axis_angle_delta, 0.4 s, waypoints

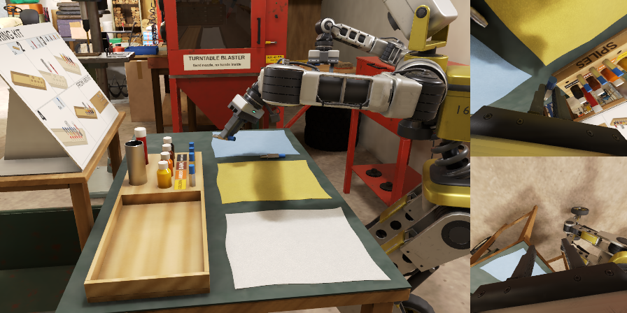R 376 -344 163, -5 20 -98, -97 -25 0, 51. L 542 162 88, 54 30 -79, 15 88 45, 16. Base. Camera 75 1131 453, 38 -84 -37, -91 -41 -1

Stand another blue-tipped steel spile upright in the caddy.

right position: 0.0 0.0 0.0
left position: 0.7 1.1 0.7; rotation: 0.60 0.15 -0.79 16.1; gripper: 0.0
base: 0.0 0.0 0.0
